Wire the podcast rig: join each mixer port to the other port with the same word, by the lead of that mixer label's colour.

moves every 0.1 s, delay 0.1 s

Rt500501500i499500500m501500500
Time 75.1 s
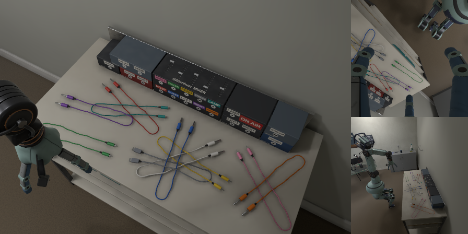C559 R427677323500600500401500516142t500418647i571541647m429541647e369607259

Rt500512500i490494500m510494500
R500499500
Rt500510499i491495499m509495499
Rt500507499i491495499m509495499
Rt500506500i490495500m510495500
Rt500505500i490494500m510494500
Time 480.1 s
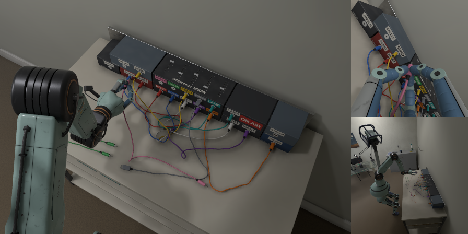C559 R459724417537525589585452478005t500490645i509504644m491507645e438624337

R533532503500510500500
R529527508500508500500
R525522514500506500500
R521518518499504500500
R518514518
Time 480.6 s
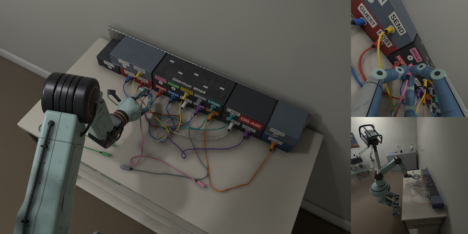C559 R475739422551524583580452465005t500490645i509504644m491507645e444640347

R515510515500501500500
R510507511500501500500t499524484m528478474
R505504507t499524484i472484475
R502501504i471484474m530481473
R501500501
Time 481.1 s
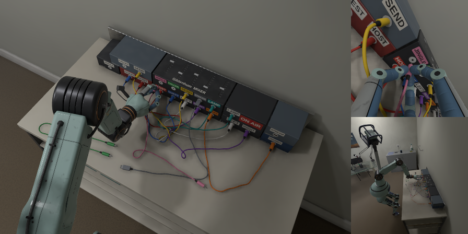C559 R481744428553525581579452463005t500489645i509504644m491507645e447647349

hold
hold
R501499502500501500500
R502499504
R502499505
R503500505
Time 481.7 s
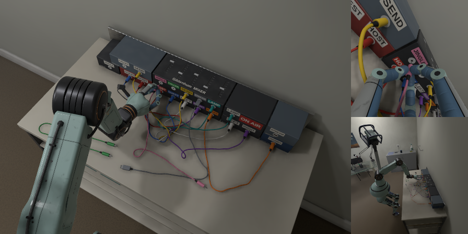C559 R482743429553525581579452463005t500490644i509504644m491507645e447647349

R503500505
R503500505
R502500505
R502500504
hold
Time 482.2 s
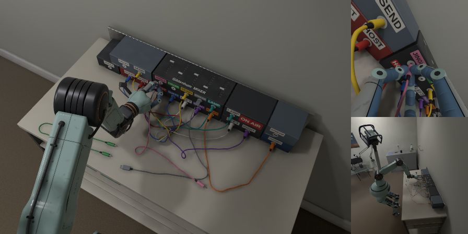C559 R483743432553525581579452463005t500490644i509504644m491507645e447648349

hold
R501500502
R501500503
R503500505
R504500508
R505500509
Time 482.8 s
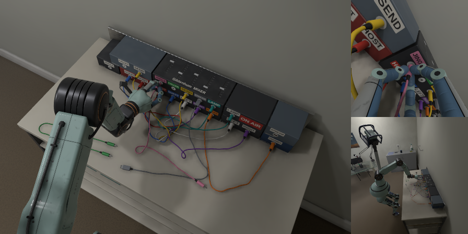C559 R483743432553525581579452463005t500490644i509504644m491507645e447648349

R505500509
R504500508
Rt500525483i470484474m531480472
hold
Ri470483473
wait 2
R502500504
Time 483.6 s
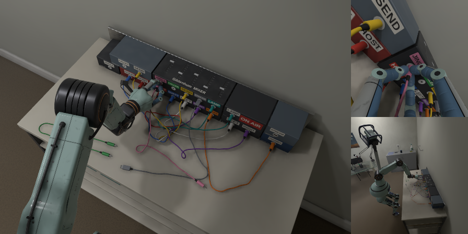C559 R484743434553525581579451463005t500490644i508504644m491507644e448649350

R500500500
R499500499
R499500499t500520488i476487481m525484481
Rt500507497i491495495m509494495
Rt500499500i501500500m499500500
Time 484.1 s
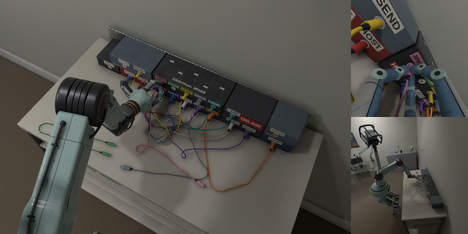C559 R484743433553525581579452463005t500489645i509504644m491508645e448648350

Rt500497500i502501500m497501500
Rt500496499i503502499m497502499
hold
Rm498501500
Rt500498501i503502501m497500501
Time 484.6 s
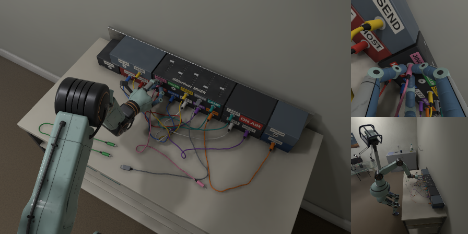C559 R484743433553525581579452463014t500485644i513506644m487510645e448648349

Rt500497502i503503502m496500502
Rt500496501i504503502
Rt500497501m497501501
hold
Rt500499501i501501501
R500499500m499500500
R498497498
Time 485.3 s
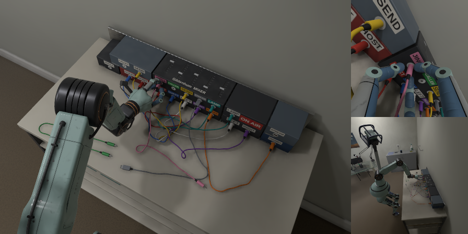C559 R484743433553525581579452463024t500480646i517510646m483511646e448648349

R495494496500501500500
R492487491500502500500
R490482485500503500500t500501500i499499500m501499500
R492481475500507500500t500504498i495497498m505497498
R496482466500511500500t500501500i499500500m500499500
